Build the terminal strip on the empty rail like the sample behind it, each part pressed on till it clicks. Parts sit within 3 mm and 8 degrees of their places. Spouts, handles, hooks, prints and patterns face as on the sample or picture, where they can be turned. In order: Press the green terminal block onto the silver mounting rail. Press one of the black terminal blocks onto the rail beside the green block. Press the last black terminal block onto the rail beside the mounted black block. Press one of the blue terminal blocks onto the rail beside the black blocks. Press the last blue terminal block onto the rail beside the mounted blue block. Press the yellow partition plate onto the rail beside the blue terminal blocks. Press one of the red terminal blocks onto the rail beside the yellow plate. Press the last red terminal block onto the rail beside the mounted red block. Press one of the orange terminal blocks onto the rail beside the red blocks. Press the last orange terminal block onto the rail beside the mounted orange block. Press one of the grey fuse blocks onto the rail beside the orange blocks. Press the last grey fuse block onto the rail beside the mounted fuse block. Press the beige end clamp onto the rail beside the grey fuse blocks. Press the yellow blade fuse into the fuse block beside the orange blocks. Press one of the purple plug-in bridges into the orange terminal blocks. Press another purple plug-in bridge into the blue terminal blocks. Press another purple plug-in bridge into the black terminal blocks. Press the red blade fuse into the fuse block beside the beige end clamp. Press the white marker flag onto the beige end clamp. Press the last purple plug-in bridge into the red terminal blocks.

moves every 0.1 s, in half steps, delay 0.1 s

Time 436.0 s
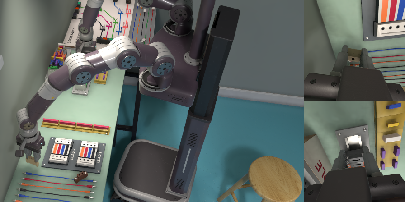C546 R450834630500600500600500492037e480713627 L414827477499600500593501463029e461723497

R503496501 L522432583502494499500
R503476501 L528456609500494500500
R504454503 L530480622501494497500
R510432506 L531494625502494499500
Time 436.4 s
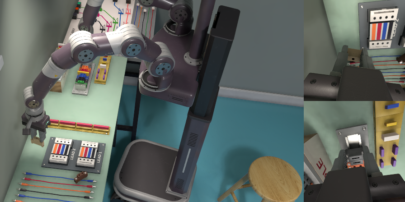C546 R450831630500600500600500492037e480711627 L418816495499600500595501467029e463707506

R520422517500498500500 L531496625502494499500
R547428541 L531496625502492499500
R575446565500500500500 L531496625502492499500
R591470580 L532498627500494500500
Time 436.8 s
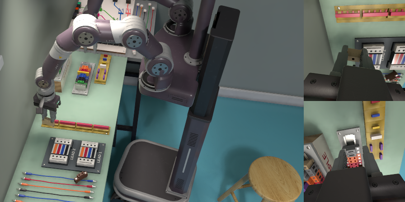C546 R457816636499600500600501493037e486697629 L424815521500600500596500472029e464701522

R598488585 L531498625500494500500
R599498587 L530498626503494501500
R599502587 L529498624503494501500
R601504586 L531498623502494499500
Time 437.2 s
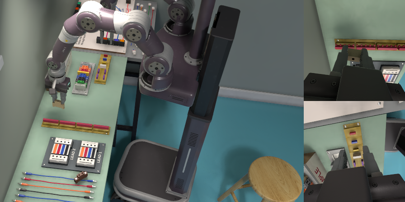C546 R477814654499600499600501493037e494689643 L431815547499600500597501477029e467698538

R600504584 L531498623502494499500
R597508581 L530500626502494499500
R590512571 L530500626503492501500
R568512555 L531500623503492501500
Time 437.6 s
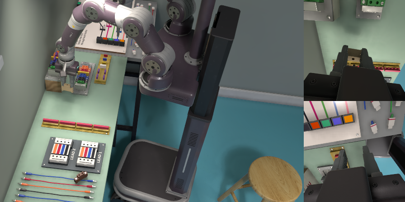C546 R497815671499600500600501492037e505688660 L437815573500600499598500481029e471699554

R547510537 L530498622502494499500
R526508516 L528500623502494499500
R512504501 L528502623502494499500
L529502624503494501500
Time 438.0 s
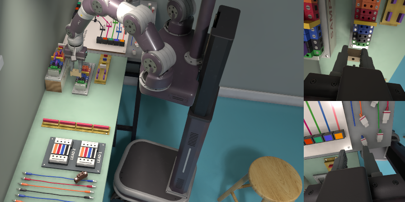C546 R505817678500600500600500492037e512690669 L443815599500600499599500486029e476703570

L531502623503494501500
R504498498 L529506615503494501500
L526510606504494500500
L520512580
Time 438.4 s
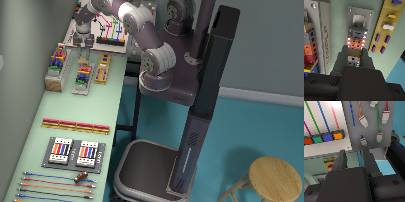C546 R505817678500600500600500493037e512690669 L449816624500600499600500490029e482711583

L513510554502496499500
L506504526
hold
L502498499
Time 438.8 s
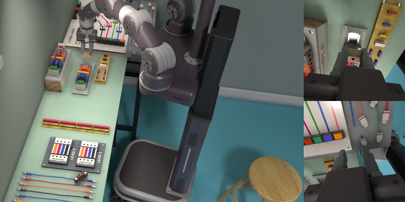C546 R505817678500600500600500492037e512690669 L451818634501600500600500493029e484719589

hold
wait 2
R500498496 L498498496
hold
L500498496
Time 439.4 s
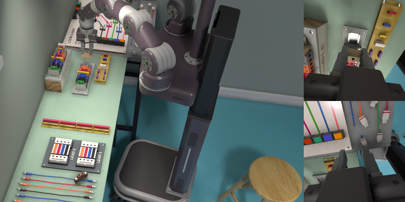C546 R505817678500600500600500492037e512690669 L451818634500600500600500493029e484719589

hold
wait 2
L501506497
L501516497
L502526499
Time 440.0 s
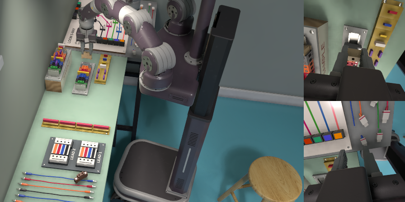C546 R505817678500600500600500492037e512690669 L451819634501600500600500493029e484720589

L502532499
L503536496
L500534496
L501528493
